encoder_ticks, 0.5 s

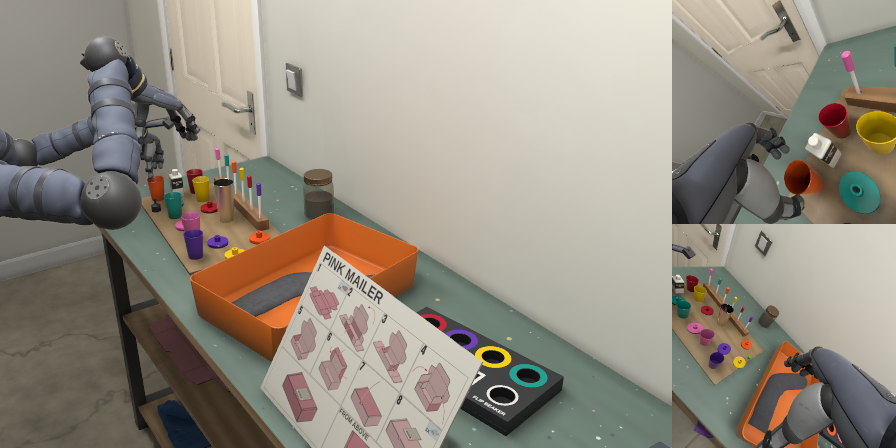R joints 89 54 -50 122 -99 100 -133, 459 -201 1274, 0 0 -100, 97 26 0, 96, tips 15 -12 123, 21 106 124, 4 106 125, -13 107 122, -28 104 102. L joints 40 36 -30 92 12 -102 71, 600 365 989, 0 0 -100, -57 -82 0, 57, tips 15 -11 124, 24 -83 125, 6 -83 125, -10 -40 66, -22 -39 60. Torso joints 784. Base. Camera 22 -1607 1783, 46 77 -44, 85 -52 -2
3063,2666,1479,3438,923,3185,540,96,15,-12,123,21,106,124,4,106,125,-13,107,122,-28,104,102,2506,2456,1703,3094,2186,886,2861,57,15,-11,124,24,-83,125,6,-83,125,-10,-40,66,-22,-39,60,784,0,0,2048

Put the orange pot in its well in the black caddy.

3063,2664,1478,3436,923,3186,541,96,15,-12,123,21,106,124,4,106,125,-13,107,122,-28,104,102,2493,2453,1701,3083,2179,907,2866,58,15,-10,124,24,-83,125,6,-83,125,-10,-40,66,-21,-39,60,784,0,0,2048
